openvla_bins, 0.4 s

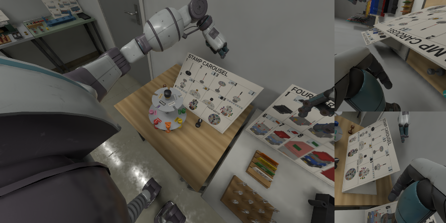R 454 26 347, 11 51 85, -27 -81 52, 16, tips 21 33 153, 23 83 154, 9 55 93. L 297 -334 643, 54 12 83, -54 -71 45, 20, tips 22 -30 153, 23 -86 155, 9 -55 93. Base. Head 44 57. Camera 620, 0 -54 -84

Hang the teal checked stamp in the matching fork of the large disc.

128 128 128 128 128 128 34 128 128 128 128 128 128 128 128 128 126 139 177 138 180 155 43 128 128 128 128 128 128 128 128 128 128 128 128 128 128
